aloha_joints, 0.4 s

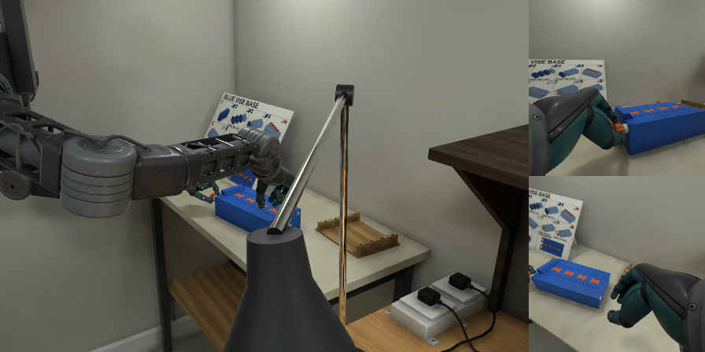R joints 72 54 -81 91 90 -43 19, 609 -184 144, -14 35 -93, 93 36 0, 20, tips 15 29 124, 24 64 125, 6 64 125, -10 40 66. L joints -11 11 -20 113 -31 -27 72, 536 110 54, 62 -41 -66, -78 -36 -51, 6, tips 15 -32 124, 15 -62 126, 7 -44 63, -10 -42 56. Torso joints 429. Base. Camera 271 -1178 595, 29 89 -34, 95 -31 0
[-0.196, 0.189, -0.348, 1.965, -0.537, -0.463, 1.256, 0.06, 0.015, -0.032, 0.124, 0.015, -0.062, 0.126, 0.007, -0.044, 0.063, -0.010, -0.042, 0.056, 1.256, 0.935, -1.418, 1.592, 1.562, -0.752, 0.327, 0.21, 0.015, 0.029, 0.124, 0.024, 0.064, 0.125, 0.006, 0.064, 0.125, -0.010, 0.040, 0.066, 0.429, 0.000, 0.000, 0.000]

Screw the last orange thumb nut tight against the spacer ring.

[-0.195, 0.188, -0.348, 1.965, -0.536, -0.464, 1.256, 0.14, 0.015, -0.026, 0.125, 0.014, -0.068, 0.126, 0.007, -0.043, 0.063, -0.010, -0.042, 0.056, 1.256, 0.935, -1.418, 1.592, 1.562, -0.752, 0.327, 0.22, 0.015, 0.029, 0.124, 0.024, 0.064, 0.125, 0.006, 0.064, 0.125, -0.010, 0.040, 0.066, 0.429, 0.000, 0.000, 0.000]
